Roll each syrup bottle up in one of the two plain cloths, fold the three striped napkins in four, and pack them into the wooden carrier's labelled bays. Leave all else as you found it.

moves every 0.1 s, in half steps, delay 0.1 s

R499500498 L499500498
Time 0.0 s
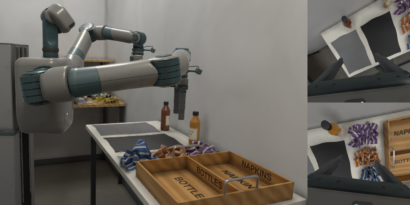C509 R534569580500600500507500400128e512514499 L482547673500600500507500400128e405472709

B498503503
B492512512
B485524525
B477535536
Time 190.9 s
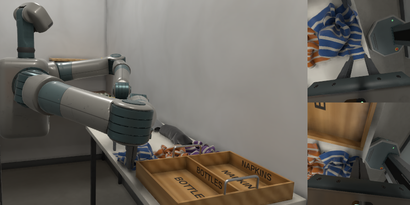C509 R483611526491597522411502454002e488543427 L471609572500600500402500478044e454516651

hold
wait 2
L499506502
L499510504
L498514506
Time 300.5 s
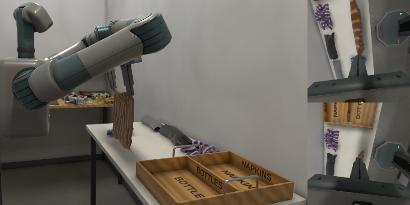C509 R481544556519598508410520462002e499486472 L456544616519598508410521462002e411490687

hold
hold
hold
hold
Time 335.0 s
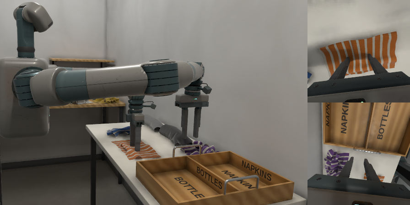C509 R543583542500600501408500461042e507518465 L485613594500600500533500405072e445534668

hold
L498508501500500500495
hold
L498510501502500501495
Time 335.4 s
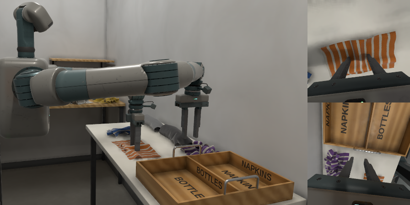C509 R543583542500600501408500461042e507518465 L485613594500600500533500406067e445534668

L498508501
L498508501500500500494
hold
L498508501500500500496
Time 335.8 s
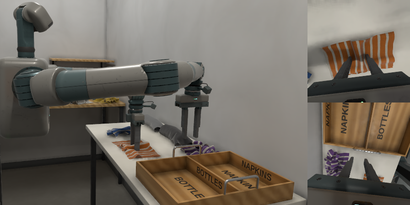C509 R543583542500600501408500461042e507518465 L485613594500600500533500406056e445534668

hold
L498510499502500501494
hold
L498508501500500500495
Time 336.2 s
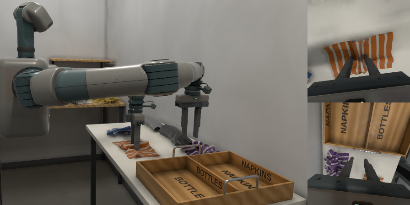C509 R542583542500600501408500461042e507518465 L485613594500600500533500406046e445534668

hold
hold
hold
L498508501502500501494
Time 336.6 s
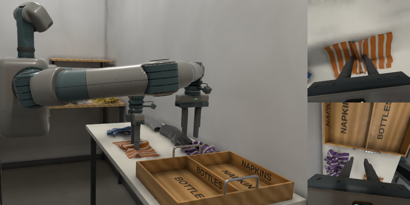C509 R543583542500600501408500461042e507518465 L485613594500600500533500406042e445534668

hold
hold
hold
L498510501500500500496
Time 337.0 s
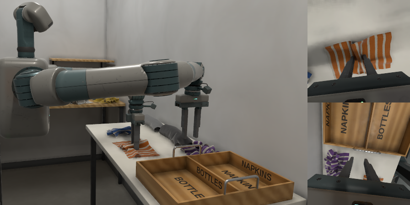C509 R542583542500600501408500461042e507518465 L485613594500600500533500406036e445534668

hold
L498508501
hold
L498508501502500501495
hold
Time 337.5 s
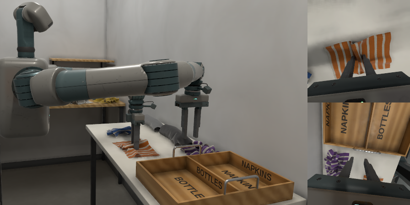C509 R543583542500600501408500461042e507518465 L485613594500600500533500406027e445534668

hold
hold
L496510501500500500495
hold
